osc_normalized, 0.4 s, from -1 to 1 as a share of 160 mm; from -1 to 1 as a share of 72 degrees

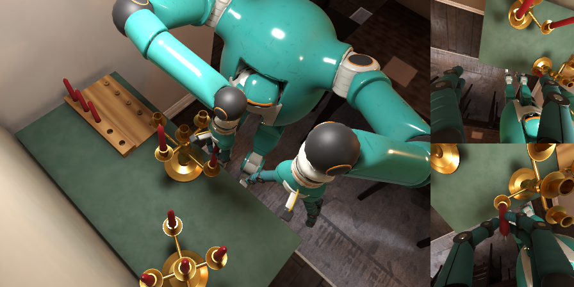R 401 11 295, -1 -3 -100, -55 -83 3, 6, tips 0 -12 145, 12 12 146, -12 12 146. L 489 208 442, 0 0 -100, 0 -100 0, 126, tips 0 75 145, 12 -74 147, -12 -74 147. Base. Camera 746 138 1014, -44 -17 -88, -52 85 10

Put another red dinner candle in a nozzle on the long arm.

[0.000, -0.001, -0.008, 0.000, 0.000, 0.000, 0.76, 0.000, -0.086, 0.021, 0.000, 0.070, 0.017, 0.000, 0.085, 0.024, 0.000, 0.000, 0.000, 0.000, 0.000, 0.000, -1.00, 0.000, 0.000, 0.000, 0.000, 0.000, 0.000, 0.000, 0.000, 0.000, 0.000, 0.000, 0.000]
